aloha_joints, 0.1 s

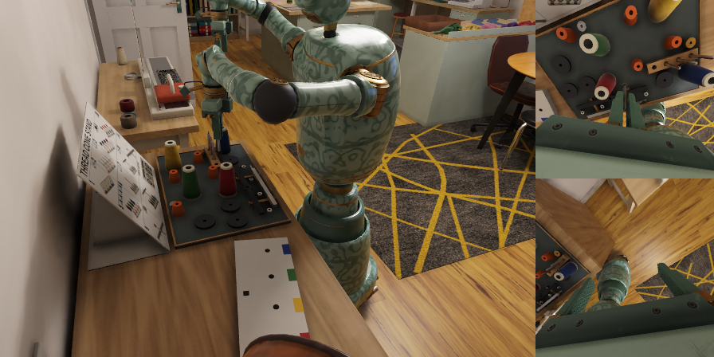R joints 164 76 -126 117 -118 138 -172, 360 -385 295, 0 0 -100, -34 -94 0, 110. L joints 110 28 -91 105 136 -111 87, 456 87 180, 0 0 -100, -45 -89 0, 7. Torso joints 285. Base. Camera 581 1083 666, -23 -81 -54, -96 26 1
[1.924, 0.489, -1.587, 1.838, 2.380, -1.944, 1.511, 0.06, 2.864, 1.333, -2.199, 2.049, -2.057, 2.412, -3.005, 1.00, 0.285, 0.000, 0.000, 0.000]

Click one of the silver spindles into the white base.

[1.975, 0.628, -1.593, 1.889, 2.453, -1.991, 1.468, 0.00, 2.863, 1.332, -2.199, 2.049, -2.057, 2.412, -3.004, 1.00, 0.285, 0.000, 0.000, 0.000]
